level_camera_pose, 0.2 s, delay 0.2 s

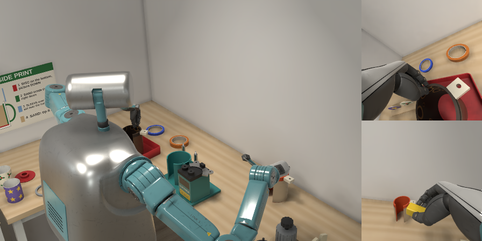R 277 930 1292, -12 76 64, 91 -17 37, 19, tips 16 29 124, 21 63 126, 4 63 125. L -277 1029 1893, -2 100 -7, -31 -7 -95, 0, tips 16 -40 124, 24 -54 125, 6 -54 125. Base. Camera 1172, -2 47 88, 100 5 0
R569733573488576564591483537019t500500500i500500500m500500500 L431757723498600493469493405000t500500500i500500500m500500500 B500500500

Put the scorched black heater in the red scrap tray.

R569733573488576564591483537004t501517495i499491498m500494498 L431760723498600493468493405000t503463477i495520489m499516491
